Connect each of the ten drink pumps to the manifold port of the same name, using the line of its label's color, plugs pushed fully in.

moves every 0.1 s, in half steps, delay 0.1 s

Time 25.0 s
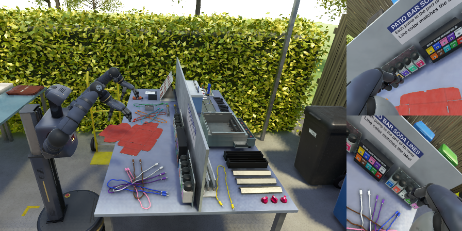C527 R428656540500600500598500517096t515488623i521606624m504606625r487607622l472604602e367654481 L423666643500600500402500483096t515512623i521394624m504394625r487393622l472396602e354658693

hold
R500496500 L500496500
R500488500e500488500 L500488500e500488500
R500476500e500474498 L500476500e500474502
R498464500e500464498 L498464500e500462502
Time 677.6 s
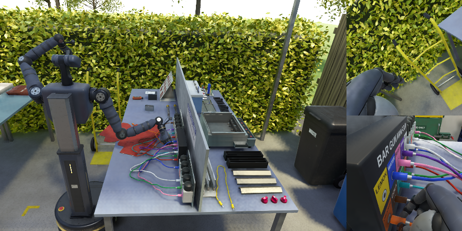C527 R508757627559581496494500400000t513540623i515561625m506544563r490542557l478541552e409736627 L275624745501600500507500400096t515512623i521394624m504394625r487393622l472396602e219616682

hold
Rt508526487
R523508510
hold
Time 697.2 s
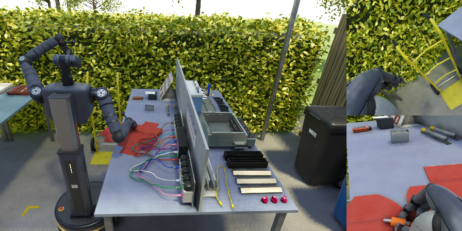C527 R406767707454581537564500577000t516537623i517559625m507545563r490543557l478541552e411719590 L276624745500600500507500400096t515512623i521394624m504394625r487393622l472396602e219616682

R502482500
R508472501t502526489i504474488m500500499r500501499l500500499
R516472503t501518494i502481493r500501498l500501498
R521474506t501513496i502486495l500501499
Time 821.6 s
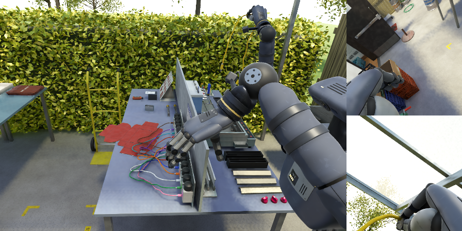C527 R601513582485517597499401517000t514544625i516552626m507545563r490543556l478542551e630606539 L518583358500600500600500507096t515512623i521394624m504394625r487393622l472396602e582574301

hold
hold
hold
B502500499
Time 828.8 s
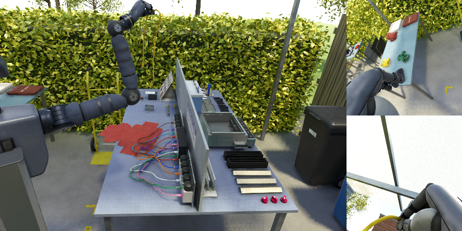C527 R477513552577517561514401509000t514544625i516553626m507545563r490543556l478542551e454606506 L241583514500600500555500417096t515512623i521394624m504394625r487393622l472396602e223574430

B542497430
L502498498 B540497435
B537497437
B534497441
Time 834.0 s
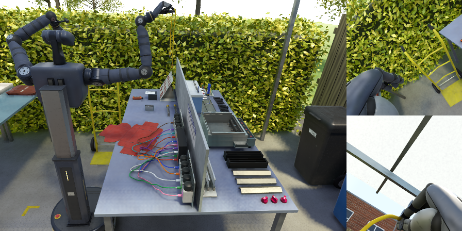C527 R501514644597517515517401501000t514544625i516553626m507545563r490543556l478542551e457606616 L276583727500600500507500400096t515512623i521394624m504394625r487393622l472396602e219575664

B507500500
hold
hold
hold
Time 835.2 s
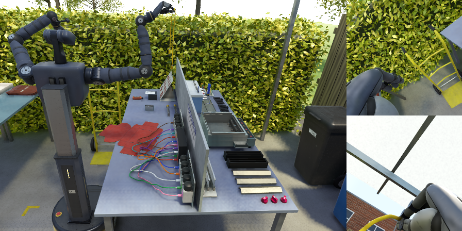C527 R500514649597517515517401501000t514544625i516553626m507545563r490543556l478542551e457606620 L276583732500600500507500400096t515512623i521394624m504394625r487393622l472396602e219575668

R499504504 L500504502
R500512502e500512500 L500514502e500512500
R500524500e499524496 L498526500e500526500
R498534498e500534498 L498534498e500536500
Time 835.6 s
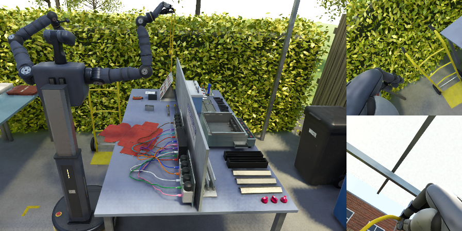C527 R500515649597517515517401501000t514544625i516553626m507545563r490543556l478542551e457608621 L276584732500600500507500400096t515512623i521394624m504394625r487393622l472396602e219576668

R498544498e501546506 L500542498e498542502
R500548500e502550511 L500548500e498544502
R500546500e501546508 L500546502e498542500
R500540502e500542502 L498542502e500540500
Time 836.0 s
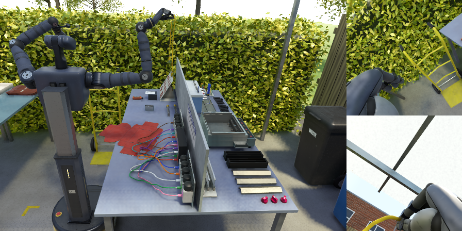C527 R500524649597517515517401501000t514544625i516553626m507545563r490543556l478542551e458618622 L276594732500600500507500400096t515512623i521394624m504394625r487393622l472396602e218585668

R498538500e500538498 L498540500e500540500
R498538498e500538498 L498538498e500540500
R499536496e499536496 L498536498e502538500
R500540500e500540500 L500540500e500540500
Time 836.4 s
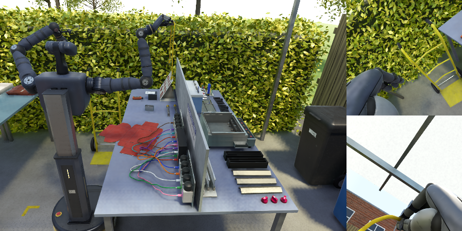C527 R500534649597517515517401501000t514544625i516553626m507545563r490543556l478542551e458627622 L276603732500600500507500400096t515512623i521394624m504394625r487393622l472396602e218594668

R500538502e500538498 L500538500e502538500
R500540502e500540500 L500540500e500540500
R498538500e500538498 L500538500e500540500
R498538498e500538498 L498538500e500538500
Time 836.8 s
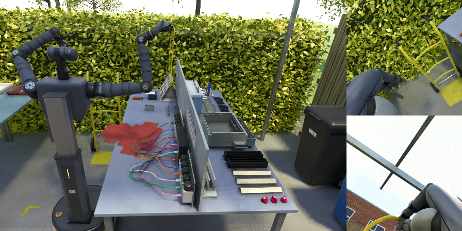C527 R500543649597517515517401501000t514544625i516553626m507545563r490543556l478542551e458636622 L276612732500600500507500400096t515512623i521394624m504394625r487393622l472396602e218603668

R500538498e500538500 L498538500e500538500
R500538498e500538500 L500538500e500538500
R500534500e499532496 L500534500e502536500
R498524500e496522485 L500526500e506532499
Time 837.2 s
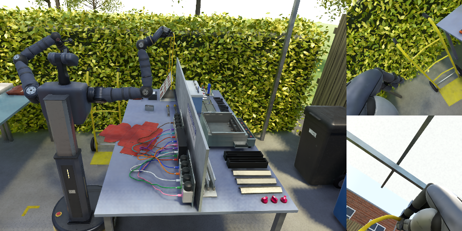C527 R500551649597517515517401501000t514544625i516553626m507545563r490543556l478542551e458645622 L276620732500600500507500400096t515512623i521394624m504394625r487393622l472396602e218611668

R498512500e496510487 L500514498e504520499
R498502498e499502496
Re500500500
hold
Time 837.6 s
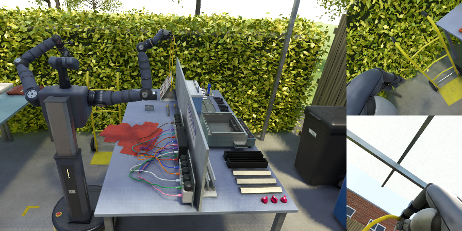C527 R500555649597517515517401501000t514544625i516553626m507545563r490543556l478542551e457647620 L276624732500600500507500400096t515512623i521394624m504394625r487393622l472396602e219616668

L500502502
hold
hold
hold
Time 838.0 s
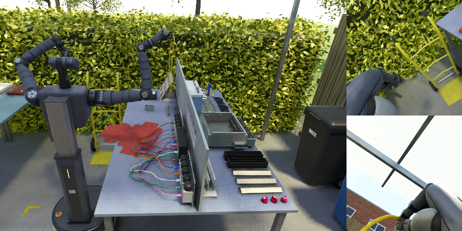C527 R500555649597517515517401501000t514544625i516553626m507545563r490543556l478542551e457647620 L276624732500600500507500400096t515512623i521394624m504394625r487393622l472396602e219616668

R492512525500498502500
R484526554499496506500
R480534578499496508500
R478540590498494510500
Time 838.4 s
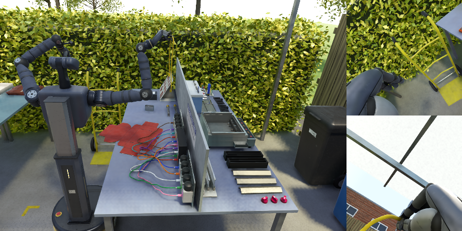C527 R499557653597518516518402501000t514544625i516553626m507545563r490543556l478542551e457648621 L276624731500600500507500400096t515512623i521394624m504394625r487393622l472396602e219616668

R478542594498494510500
R476540591498494510500
R476540589498492510500
R474542589498492510500
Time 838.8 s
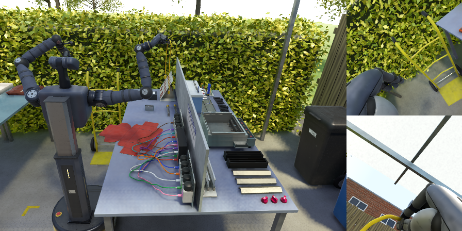C527 R494567675594526520526403504000t514544625i516553626m507545563r490543556l478542551e457646623 L276624732500600500507500400096t515512623i521394624m504394625r487393622l472396602e219616668

R476542591498494512500
R476542591498494512500
R477544587498492510500
R479544584498490510500
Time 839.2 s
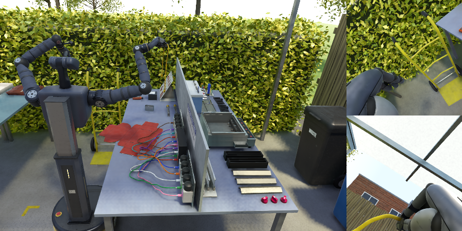C527 R488577696591534524533406507000t514544625i516553626m507545563r490543556l478542551e455637624 L276624732500600500507500400096t515512623i521394624m504394625r487393622l472396602e219616668

R480546580496490510500
R480548578496490510500
R481550576496490511500
R481552572496488511500
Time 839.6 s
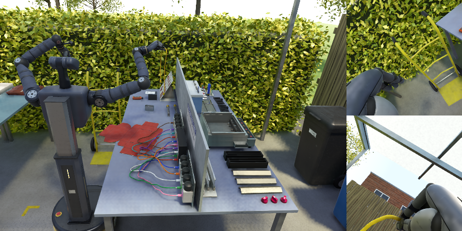C527 R483588714586541529539409511000t514544625i516553626m507545563r490543556l478542551e452630629 L276624732500600500507500400096t515512623i521394624m504394625r487393622l472396602e219616668

R482552570496488511500
R484554566496488511500
R485556564496488510500
R485556562496488510500
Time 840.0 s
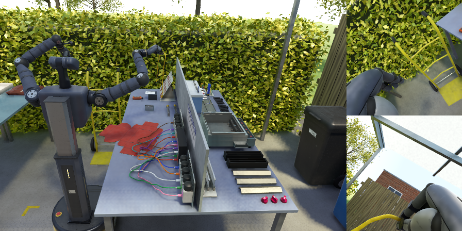C527 R479600730580549535546413518000t514544625i516553626m507545563r490543556l478542551e450626635 L276624732500600500507500400096t515512623i521394624m504394625r487393622l472396602e219616668

R485556560494488511500
R485556560494486511500
R485556560496486510500
R485556560496488510500
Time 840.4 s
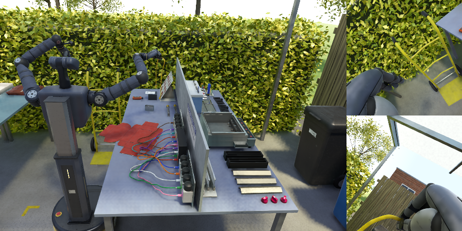C527 R475613744572557540551418526000t514544625i516553626m507545563r490543556l478542551e448625642 L276624732500600500507500400096t515512623i521394624m504394625r487393622l472396602e219616668

R485556560496488511500
R485556560496486511500
R485556560494486509500
R486556558494488509500
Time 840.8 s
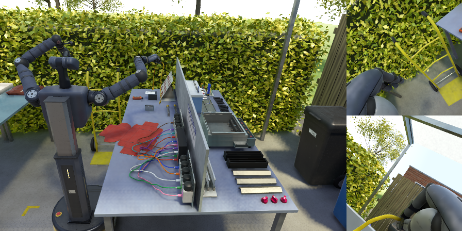C527 R472626758563564544554423534000t514544625i516553626m507545563r490543556l478542551e445625649 L276624732500600500507500400096t515512623i521394624m504394625r487393622l472396602e219616668

R485556560496488511500
R485556560496488511500
R486550554496488510500
R490542545497490508500
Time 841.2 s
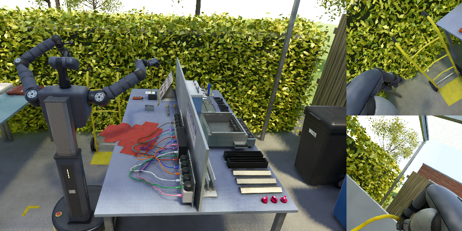C527 R468639772554570547557429542000t514544625i516553626m507545563r490543556l478542551e441625659 L276624732500600500507500400096t515512623i521394624m504394625r487393622l472396602e219616668

R494524525499494504500
R497506506
hold
hold
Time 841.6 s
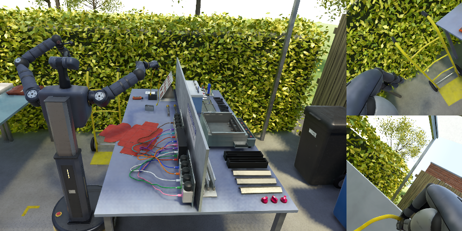C527 R467646779549573548557432546000t514544625i516553626m507545563r490543556l478542551e439626663 L276624732500600500507500400096t515512623i521394624m504394625r487393622l472396602e219616668

hold
hold
R500500502
R501500504
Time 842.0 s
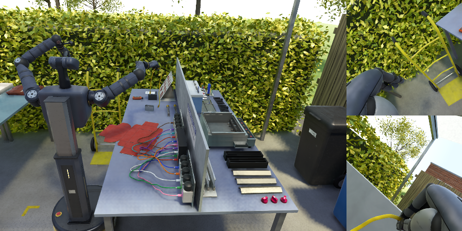C527 R467645778549573548557431546000t514544625i516553626m507545563r490543556l478542551e439626663 L276624732500600500507500400096t515512623i521394624m504394625r487393622l472396602e219616668

R501500504
hold
hold
hold
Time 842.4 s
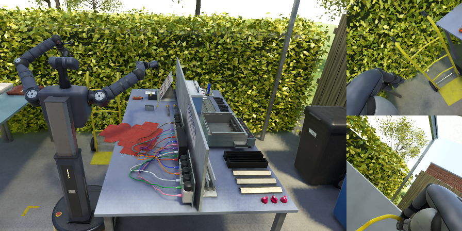C527 R467646779549573548557431546000t514544625i516553626m507545563r490543556l478542551e439626664 L276624732500600500507500400096t515512623i521394624m504394625r487393622l472396602e219616668

hold
hold
hold
hold
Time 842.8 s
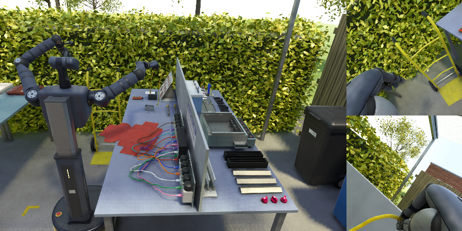C527 R467646779549573548557431546000t514544625i516553626m507545563r490543556l478542551e439626664 L276624732500600500507500400096t515512623i521394624m504394625r487393622l472396602e219616668

hold
hold
hold
hold
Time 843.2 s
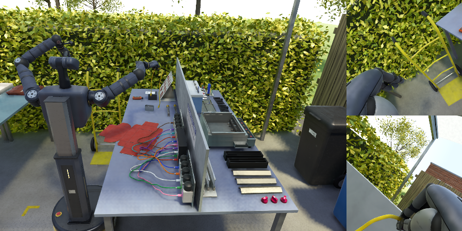C527 R467646779549573548557431546000t514544625i516553626m507545563r490543556l478542551e439626664 L276624732500600500507500400096t515512623i521394624m504394625r487393622l472396602e219616668

hold
hold
hold
hold
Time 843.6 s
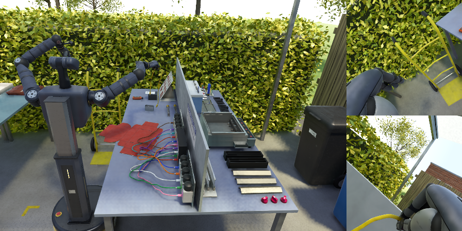C527 R467646779549573548557431546000t514544625i516553626m507545563r490543556l478542551e439626664 L276624732500600500507500400096t515512623i521394624m504394625r487393622l472396602e219616668

hold
hold
hold
hold
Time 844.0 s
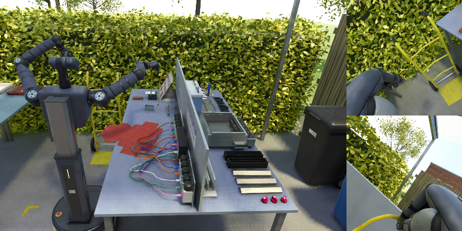C527 R467646779549573548557431546000t514544625i516553626m507545563r490543556l478542551e439626664 L276624732500600500507500400096t515512623i521394624m504394625r487393622l472396602e219616668

hold
hold
hold
hold
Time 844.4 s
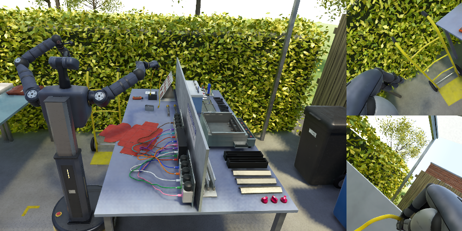C527 R467646779549573548557431546000t514544625i516553626m507545563r490543556l478542551e439626664 L276624732500600500507500400096t515512623i521394624m504394625r487393622l472396602e219616668

hold
hold
hold
hold
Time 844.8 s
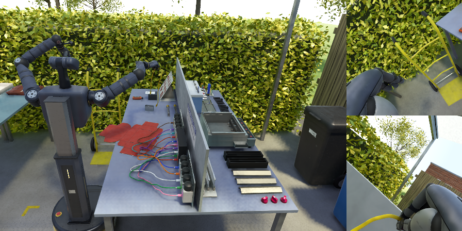C527 R467646779549573548557431546000t514544625i516553626m507545563r490543556l478542551e439626664 L276624732500600500507500400096t515512623i521394624m504394625r487393622l472396602e219616668

hold
hold
hold
hold
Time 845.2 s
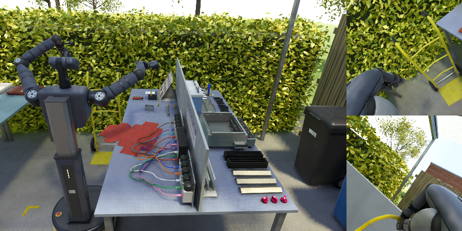C527 R467646779549573548557431546000t514544625i516553626m507545563r490543556l478542551e439626664 L276624732500600500507500400096t515512623i521394624m504394625r487393622l472396602e219616668

hold
hold
hold
hold
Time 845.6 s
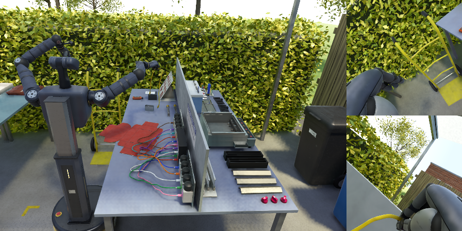C527 R467646779549573548557431546000t514544625i516553626m507545563r490543556l478542551e439626664 L276624732500600500507500400096t515512623i521394624m504394625r487393622l472396602e219616668

hold
hold
hold
hold
